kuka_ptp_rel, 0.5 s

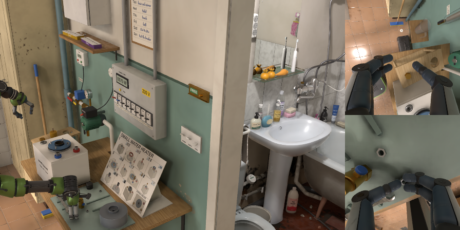R joints 18 -12 86 42 -65 96, 393 -251 11, 0 0 -100, -62 -78 0, 2, tips 0 -11 129, 12 9 131, -12 9 131. L joints 33 6 111 37 -75 121, 550 439 297, 31 14 -94, 87 -44 22, 42, tips 0 30 146, 12 -28 146, -12 -29 147. Torso joints 816. Base. Camera -408 -1610 1207, 68 62 -40, 67 -74 1

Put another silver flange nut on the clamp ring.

R: PTP_REL {A1 -0.12, A2 -0.62, A3 2.31, A4 -0.51, A5 -1.20, A6 1.31}
R: GRIP(0.1)
R: SET_index({index_x 0.0, index_y -1.3, index_z -0.7})
L: GRIP(42.0)
